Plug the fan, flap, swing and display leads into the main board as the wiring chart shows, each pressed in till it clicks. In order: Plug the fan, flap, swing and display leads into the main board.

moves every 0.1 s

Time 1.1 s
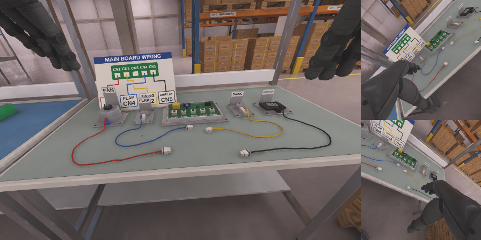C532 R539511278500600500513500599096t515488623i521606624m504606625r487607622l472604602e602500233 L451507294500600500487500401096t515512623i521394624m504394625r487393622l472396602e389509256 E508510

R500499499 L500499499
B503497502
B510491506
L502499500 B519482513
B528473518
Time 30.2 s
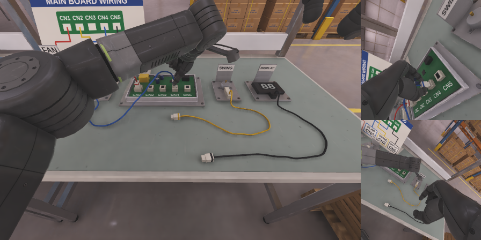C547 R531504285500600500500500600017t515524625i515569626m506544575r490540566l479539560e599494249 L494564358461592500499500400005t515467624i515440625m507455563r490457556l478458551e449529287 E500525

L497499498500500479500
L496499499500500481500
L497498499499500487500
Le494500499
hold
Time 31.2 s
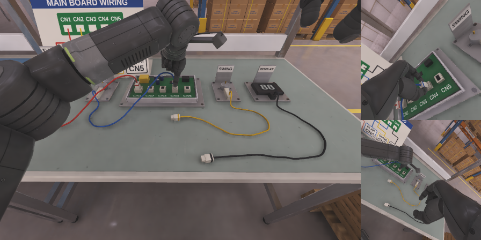C546 R531505285500600500500500600017t515524625i515569626m506544575r490540566l479539560e599494250 L494564358486599499499499400006t515468625i515440625m507455563r490457556l478458551e438532288 E500525

L500500499t504474490i505525489m500501502r500501501l500501501
L500501499t505464482i507535481m500500501
L500502499
L500503498t505464482i507536480m500499499r500499499l500499499
L500504498500499500500t505465483
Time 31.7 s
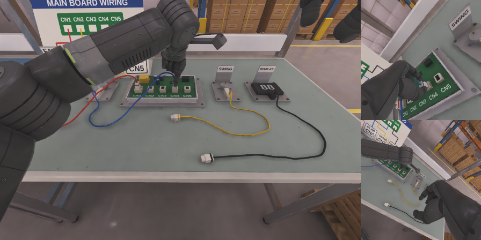C546 R531505285500600500500500600017t515524625i515569626m506544575r490540566l479539560e599494250 L494565358486599500499500400003t515465624i516440625m507455564r490458557l478459552e438533288 E500525

L499506498
L499509498
L499511498
L499512498
L498512498
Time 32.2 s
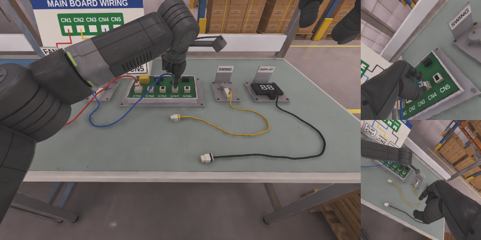C546 R531505285500600500500500600017t515524625i515569626m506544575r490540566l479539560e599494250 L495566359486599501499501400003t515465624i516440625m507455563r490457556l478458551e437534289 E500525

L498512498
hold
hold
hold
R500503503500500502500 L498503498500500500500t502481493i503520492
R502508506500500504500 L498500498t500499500i500501500
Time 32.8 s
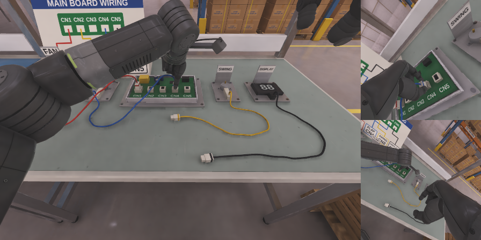C546 R531506286499600500500500600017t515524625i515569626m506544575r490540566l479539560e600495250 L495567358486599501499501400004t515465624i516439625m507455563r490457556l478458551e437534289 E500525

R505514510500499506500 L499499499t500501500i500499500
R506517512500499508500 Lt500502500i500499500
R507520514500499509500 L498497499i500499500
R507521515500499509500 L498494498t500502500i500498500
R507522516499499509500 L498486498t500509500i500492500m500502503r500502504l501502502
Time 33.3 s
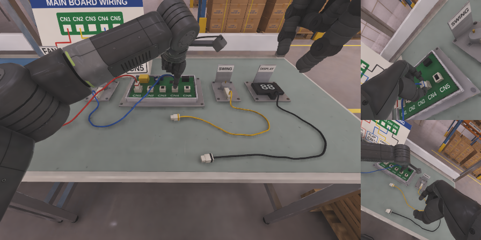C546 R534515293485599499498501600017t515524625i515569626m506544575r490540566l479539560e609505251 L494566358486599501499500400008t515468624i516436626m507455563r490457556l478458551e437533288 E500525

R507521515499498509500 L498477498500500499500i499491499m500501504r500501503l500501502
R507521515500498510500 L495464495500500498500i499495499m500502507r500502507l500501504
R507522516500499510500 L489456490500499498500t500502500m499501507l500501503
R507522516500499509500 L479459481500499498500i500501500m499500506r500500504l501502504e480480492
R507522516500499509500e515524494 L471468473500500498500r500500502l501501503
